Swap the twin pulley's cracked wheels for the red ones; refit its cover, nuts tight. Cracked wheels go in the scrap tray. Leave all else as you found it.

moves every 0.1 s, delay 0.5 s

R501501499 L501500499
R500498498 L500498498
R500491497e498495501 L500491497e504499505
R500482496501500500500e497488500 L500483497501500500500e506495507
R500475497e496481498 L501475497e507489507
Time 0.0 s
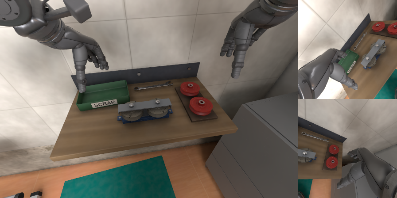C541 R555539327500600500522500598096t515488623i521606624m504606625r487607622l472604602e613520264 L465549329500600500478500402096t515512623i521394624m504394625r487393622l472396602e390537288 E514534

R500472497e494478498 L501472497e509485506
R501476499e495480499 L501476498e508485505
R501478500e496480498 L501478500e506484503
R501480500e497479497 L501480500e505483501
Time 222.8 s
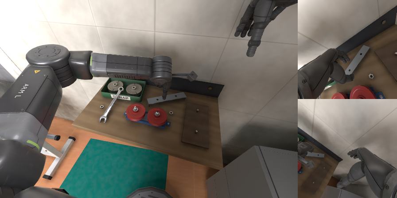C547 R567538335500600500523500597096t515488623i521606624m504606625r487607622l472604602e613524271 L522609362500600500490500401048t515484624i524422626m506422626r491460566l479461560e436552328 E514546

L498510499
hold
hold
hold
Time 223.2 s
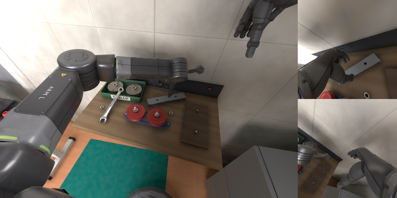C547 R567539336500600500523500597096t515488623i521606624m504606625r487607622l472604602e613524271 L525616370499600500524500403048t515484624i524422626m506422626r491460566l479461560e450557329 E514546

hold
hold
hold
L499500499
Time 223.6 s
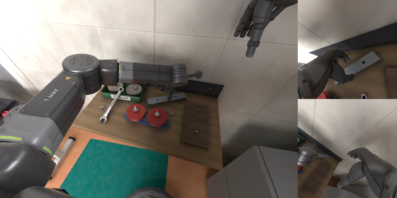C547 R567538335500600500523500597096t515488623i521606624m504606625r487607622l472604602e613524271 L526620370499600500524500403048t515484624i524422626m506422626r491460566l479461560e451559328 E514546

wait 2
L498505499t500501500m500499500
L498510499
L498514499500500499500
L499514499
L499514499
L499513499
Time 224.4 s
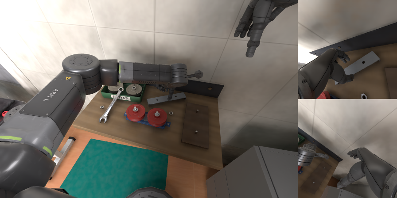C547 R567538336500600500523500597096t515488623i521606624m504606625r487607622l472604602e613524271 L526620370499600500524500403048t515484624i524422626m506422626r491460566l479461560e451559329 E514546

L498508499
hold
hold
hold
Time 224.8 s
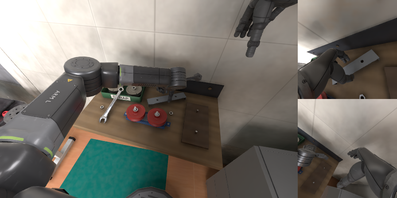C547 R567538336500600500523500597096t515488623i521606624m504606625r487607622l472604602e613524271 L526625370500600500524500403049t515485624i524422626m506421626r491460566l479461560e451562328 E514546

Lt500495500i500506500m500506500
hold
Lt500495500i500507500m500506500
Lt500496500m500506500
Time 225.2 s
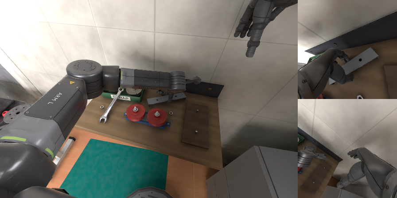C547 R567538336500600500523500597096t515488623i521606624m504606625r487607622l472604602e613524271 L526628370500600500524500403049t515485624i524422626m506421626r491460566l479461560e451564328 E514546

Lt500496500i500502500m500506500
Lt500499499i499503499m500501499
Lt501494499i499505499m500502499r499500499l500500499
Lt501491498i499506498m500503498r500500497l501500497
Li500506499m500504499
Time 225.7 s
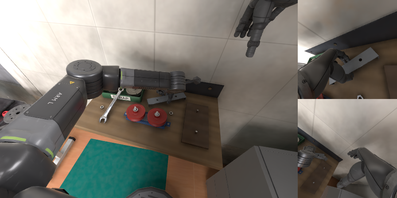C547 R567538336500600500523500597096t515488623i521606624m504606625r487607622l472604602e613524271 L526628370500600500524500403040t515481624i524427626m506426626r491460566l479461560e451564328 E514546

Lt501491499r500500497l501499497
Lr500500497l501499497
hold
Lr500500497l500500498
L499499499l500500498
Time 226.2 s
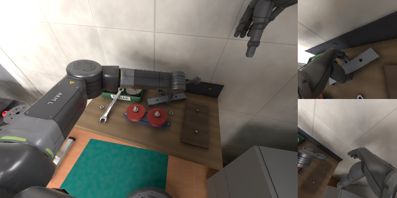C547 R567538336500600500523500597096t515488623i521606624m504606625r487607622l472604602e613524271 L526628370500600500524500403037t515480624i524429626m506429625r490460564l479461558e451564328 E514546

L499493499r500499497l500500498
L499484499e515488500
L498472500
L497463499r499499499l500499499
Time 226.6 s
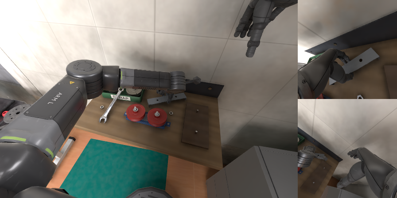C547 R567538336500600500523500597096t515488623i521606624m504606625r487607622l472604602e613524271 L526628370500600500524500403036t515480624i524429626m506429625r491460560l479460555e451564328 E514546

L495457496501502500500
L490457491500505500500
L479468480500511500500r500499499l500499499e482480500
L468482469500517500500e465484498
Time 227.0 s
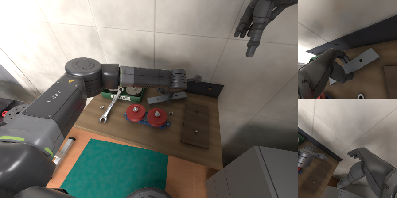C547 R567538335500600500523500597096t515488623i521606624m504606625r487607622l472604602e613524271 L526624369500600500524500403036t515480624i524429626m506429625r491459557l479460552e451562328 E514546

L460494462500522500500e456490495
L458496460500523500500e453493492
L459498460499523500500
L463498463499521500500
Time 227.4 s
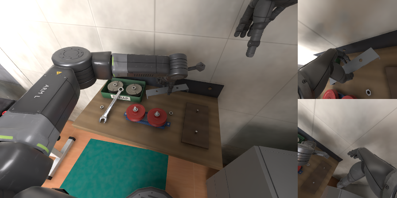C547 R566538335500600500523500597096t515488623i521606624m504606625r487607622l472604602e613524271 L524608367500600501520500402036t515480624i524429626m506429625r490458557l479459552e447554329 E514546

L474501474499515500500
L485505485499509500500
L493505494
hold
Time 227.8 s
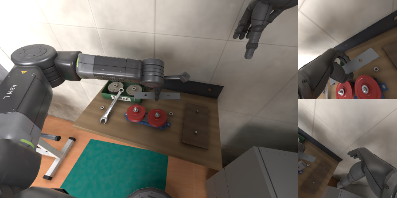C547 R567539336500600500523500597096t515488623i521606624m504606625r487607622l472604602e614525271 L510606353500600501491501400036t515480624i524429626m506429625r490458556l478458551e426551326 E514546

hold
hold
L498500499
hold
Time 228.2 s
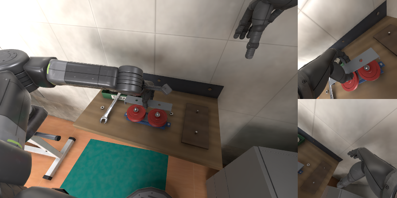C547 R567539336500600500523500597096t515488623i521606624m504606625r487607622l472604602e614525271 L501606344500600500472500404036t515480624i524429626m506429625r490458556l478458551e411552320 E514546

hold
hold
hold
L498504497501500500500
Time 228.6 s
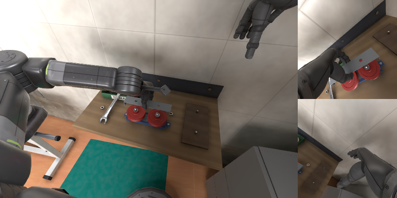C547 R567539336500600500523500597096t515488623i521606624m504606625r487607622l472604602e614525271 L501607343500600500472500404036t515480624i524429626m506429625r490458556l478458551e410552320 E514546

L496509495501499501500
L495513493502499501500
L495513493502499501500
L497513495501499501500
L498512498e519503509
L498511500e518500509
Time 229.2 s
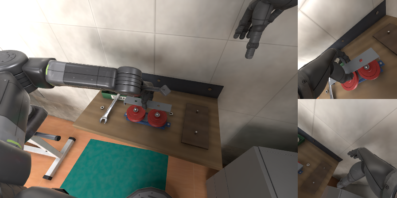C547 R567539336500600500523500597096t515488623i521606624m504606625r487607622l472604602e614525271 L501607343500600500472500404036t515480624i524429626m506429625r490458556l478458551e410552320 E514546

L498509500
L499507500
L499507500
L498509499
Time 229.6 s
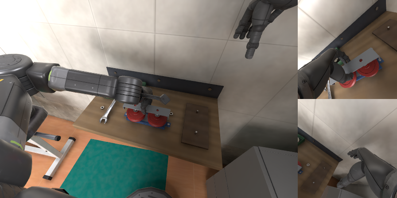C547 R567539336500600500523500597096t515488623i521606624m504606625r487607622l472604602e614525271 L500612341499600502474502404036t515480624i524429626m506429625r490458556l478458551e410555320 E514546

L498509499
hold
hold
Lt500491498r500499500
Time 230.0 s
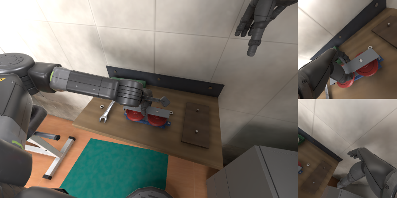C547 R567538335500600500523500597096t515488623i521606624m504606625r487607622l472604602e614524271 L499614340498600502474502403036t515480624i524429626m506429625r490458556l478458551e411554320 E514546

hold
L498501500
Lt500495499i499503499m500502499
Lt501500500i500499500m500501500r500501500
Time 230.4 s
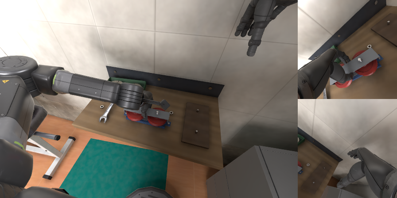C547 R567538335500600500523500597096t515488623i521606624m504606625r487607622l472604602e614524271 L499617340498600502474502403036t515480624i524429626m506429625r490458556l478458551e411556320 E514546

Lt500501500m500499500
Lt500502500i500498500m500498500
Lt500502500i500498500m500497500
Lt500503500i500497500m500497500
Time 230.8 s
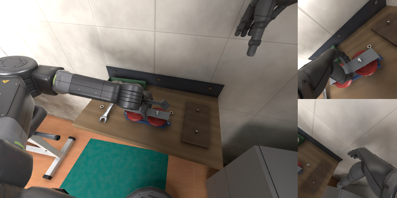C547 R567538335500600500523500597096t515488623i521606624m504606625r487607622l472604602e614524271 L499617340498600502474502403036t515480624i524429626m506429625r490457556l478458551e411556320 E514546

Lt500504500i500494500m500495500r500501503l500501503
Lt500502500r500501504
Lr500503505l500502506
Lr500501506
Ll500500503
Lr500499503l501500502
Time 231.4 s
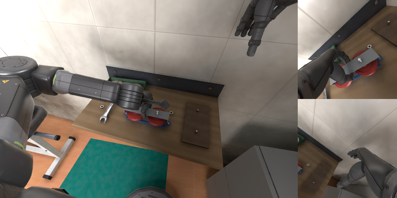C547 R567538336500600500523500597096t515488623i521606624m504606625r487607622l472604602e614524271 L499617340498600502474502403042t515483624i524426626m506426626r490458556l478458551e411556320 E514546

Lr500500502
hold
L498499500500500499500l500500501
L498493500499500498500l500500501
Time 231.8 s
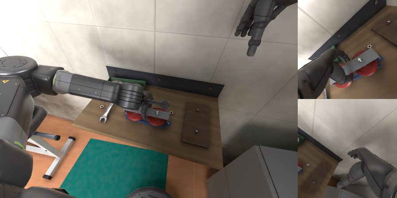C547 R567538336500600500523500597096t515488623i521606624m504606625r487607622l472604602e614524271 L499617340498600502474502403049t514485624i524421626m506422626r490460562l478461556e411556320 E514546

L498487500498500498500
L499481500
L498480500
L498483500
L498490500
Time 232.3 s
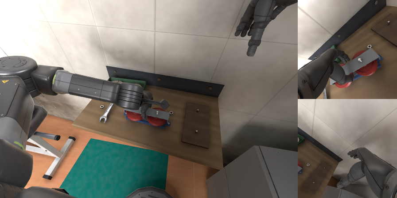C547 R567538336500600500523500597096t515488623i521606624m504606625r487607622l472604602e613524271 L499617340499600502474502403049t514485624i524421626m506422626r490460566l479461559e411556320 E514546

hold
L498499500
hold
hold
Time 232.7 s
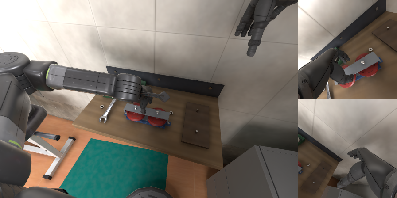C547 R567538336500600500523500597096t515488623i521606624m504606625r487607622l472604602e614524271 L499610340500600500474500403049t514485624i524421626m506422626r490460566l479461559e410553320 E514546

hold
Li499499500m500501499
Lt501506501i498492501m499510495
Lt500516501i495482501m499526480
Lt500523500i493477499m499532462
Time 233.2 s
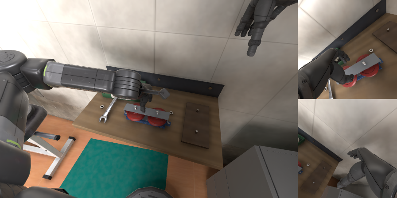C547 R567538336500600500523500597096t515488623i521606624m504606625r487607622l472604602e614524271 L499607340500600500474500403049t514485624i524421626m506422626r490460566l479461559e409552319 E514546

Lt500521498i494482497m500522457
Li498490497
Li498496499m501502490
Lm501501496
hold
L501501500500504500500t500490501i499506501e516495507
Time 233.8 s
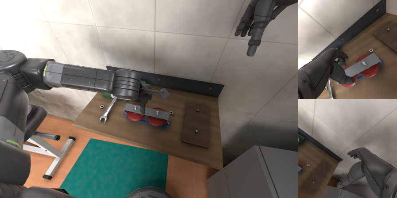C547 R567538336500600500523500597096t515488623i521606624m504606625r487607622l472604602e614524271 L499607340500600500474500403059t515500625i520404627m505448605r490460566l479461559e409552319 E514546

L506501501500510500500t500484502i499511502e515495507
L510501503500517500500t500485499i499516499e514496506
L512503503500521500500t500488494i500514494e512498506
L513501504500523499500t500489486i500512488e513497506
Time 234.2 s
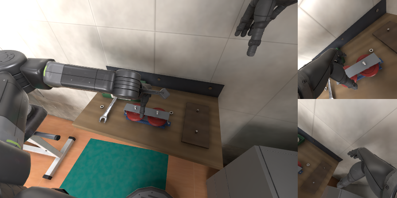C547 R567538336500600500523500597096t515488623i521606624m504606625r487607622l472604602e614524271 L499607340500600500474500403072t515512623i516395624m506457577r490460566l479461559e409552319 E514546

L514502503500523499500t501490484i501511484
L514501504500524499500t501491488i501510489
L515500504500524500500t502489494i502510494
L515501503500524500500t501490498i501509499
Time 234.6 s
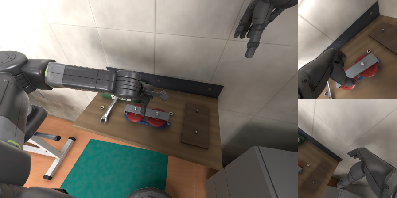C547 R567539336500600500523500597096t515488623i521606624m504606625r487607622l472604602e614525271 L502609341500600500463500407052t515498624i515406625m506457575r490460566l479461559e409553320 E514546

L514502503500523500500t500496499i500503499m500500499
L514502503500524499500t500491497i501509496m500500497r500499498l500500498
L514501503500524499500t500501500i500502500m499500500r500500501l500500501
L514501503500524500500t500501501i500501501m500500501l500500501
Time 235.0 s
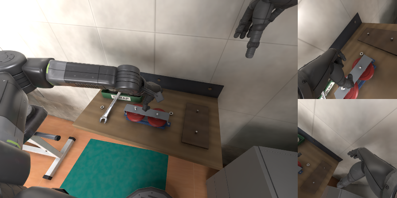C547 R567539336500600500523500597096t515488623i521606624m504606625r487607622l472604602e614524271 L508609343500600500436500423030t516485608i516423609m506457575r490460566l479461559e409552319 E514546

L514501504500523500500t500502501i500501501m500500501r500500501e530500512
L514501504500524500500t501491497i502509496m500500498r499500498l500500498e532501512
L514501504500524500500t500498500i500501500m500499500r499500500l501500500
L514501503501524499500i499496501m500500501
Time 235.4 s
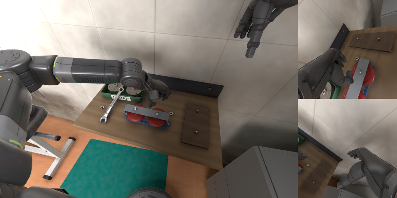C547 R567539336500600500523500597096t515488623i521606624m504606625r487607622l472604602e614524271 L514609344500600500415500448017t517476606i517431607m507457574r490460565l479461559e412552321 E514546

L514502503500524499500r500500501l500500501
L513503503500523500500
L513504503500522500500
L511508502501518500500
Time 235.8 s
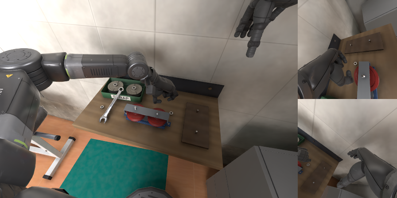C547 R567538336500600500523500597096t515488623i521606624m504606625r487607622l472604602e614524271 L521609346500600499403500477013t517474606i518436606m506457574r490460566l478461559e418552323 E514546

L507514501500514500500
L503520500500508500500
L500526500e519509501
L499529500e517509501
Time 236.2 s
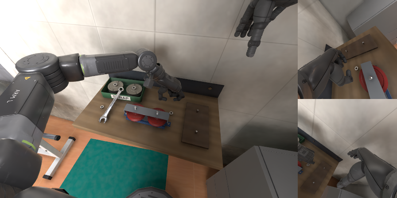C547 R567538336500600500523500597096t515488623i521606624m504606625r487607622l472604602e614524271 L527609347500600499400500509014t517474606i517432607m506457574r490460566l478461560e426558326 E514546

L499529500e516510500
L499529499e516513500
L498524500e515510500
L498518499
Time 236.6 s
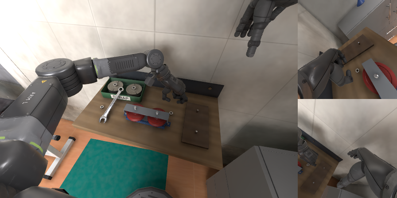C547 R567538335500600500523500597096t515488623i521606624m504606625r487607622l472604602e613524271 L530614348499600499404500529015t517474607i517432607m506457574r490460566l478461560e434563327 E514546

hold
L499503499
hold
hold
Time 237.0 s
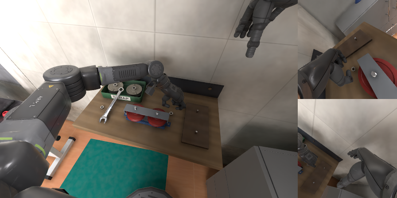C547 R567539336500600500523500597096t515488623i521606624m504606625r487607622l472604602e614524271 L531625348500600499404500529015t517474607i517432607m506457574r490460566l478461560e435568327 E514546

hold
L498507500500501499500
L498513500501502499500
L497517500
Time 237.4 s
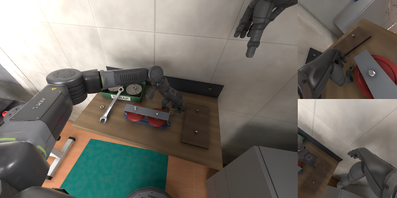C547 R567539336500600500523500597096t515488623i521606624m504606625r487607622l472604602e613524271 L530630348500600499404500529015t517474607i517432607m506457574r490460566l478461560e436570326 E514546

L498515500501502500500
L498511499
L499505499
hold
Li500500501
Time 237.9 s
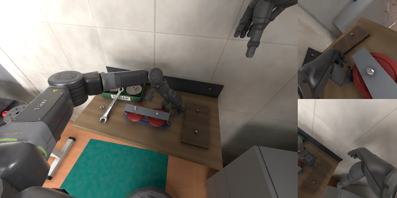C547 R567539336500600500523500597096t515488623i521606624m504606625r487607622l472604602e613524271 L530633348500600500405500531015t517474607i517432607m506457574r490460566l478461560e436572326 E514546

Lt501501500
Lt501495500i501504501
hold
Li500505500
Li500505500
Li500505500
Lt500499500
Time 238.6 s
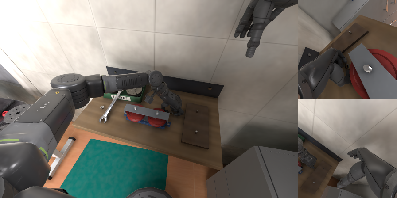C547 R567539336500600500523500597096t515488623i521606624m504606625r487607622l472604602e613524271 L530636348500600501405500532015t517474606i517432607m506457574r490460566l478461560e437574326 E514546

Lt500501500i500500501
Lt500499499i500501499m500500499r500500499l501500499
Lt500497498i500504498m500500497r500500497l501500497
Lt501495498i501505498
